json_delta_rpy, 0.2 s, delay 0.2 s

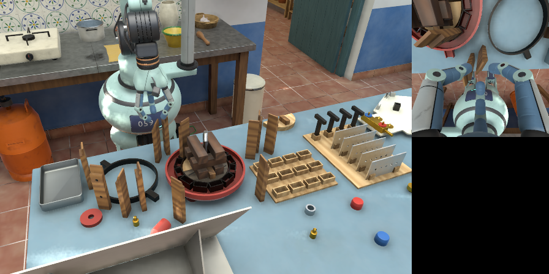R 321 -26 177, 3 2 -100, -55 -84 -3, 33, tips 0 -25 147, 21 12 147, -22 13 147. Base. Camera 1129 -180 687, -75 29 -59, 36 93 1

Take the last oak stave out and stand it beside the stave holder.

{"arm": {"position": {"x": 20.9, "y": 25.3, "z": 4.7}, "rotation": {"roll": 0.8, "pitch": -0.1, "yaw": -9.5}, "grip": 0.23}}
